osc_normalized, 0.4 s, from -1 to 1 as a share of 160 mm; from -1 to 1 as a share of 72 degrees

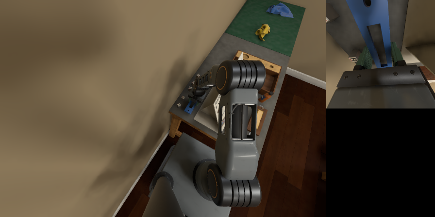R 456 229 38, 0 -1 -100, -2 -100 1, 47. Base. Head 31 65. Camera -8 198 791, 36 22 -90, 52 -86 0

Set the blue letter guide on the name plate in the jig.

[0.080, -0.005, 0.627, 0.000, 0.000, 0.000, 0.19, 0.000, 0.000, 0.000, 0.000, 0.000]
